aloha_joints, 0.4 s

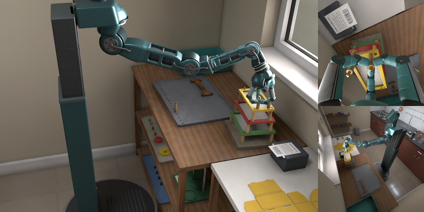R joints 20 68 48 -20 -82 -151, 667 -250 241, -1 2 -100, -61 79 2, 8, tips 0 -13 135, 11 7 135, -10 6 136. Torso joints 618. Base. Camera -92 -1473 1056, 21 83 -52, 97 -24 0
[0.348, 1.180, 0.831, -0.343, -1.424, -2.629, 0.06, 0.000, -0.013, 0.135, 0.011, 0.007, 0.135, -0.010, 0.006, 0.136, 0.618, 0.000, 0.000, 0.000]

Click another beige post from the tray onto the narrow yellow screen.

[0.349, 1.184, 0.821, -0.342, -1.418, -2.627, 0.00, 0.000, 0.000, 0.124, -0.007, -0.004, 0.118, 0.008, -0.005, 0.118, 0.618, 0.000, 0.000, 0.000]
